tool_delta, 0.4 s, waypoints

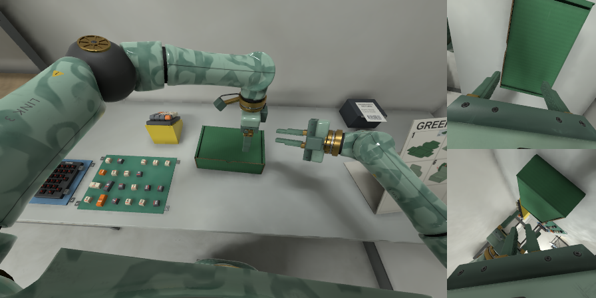R 172 396 336, -84 32 44, 0 81 -59, 17. L 73 419 351, 0 100 -6, 10 6 99, 85. Base. Head 6 54. Camera 559, 0 81 59, 100 0 0

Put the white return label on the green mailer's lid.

R500504494497503503500 L506505498493498501500 B500500500
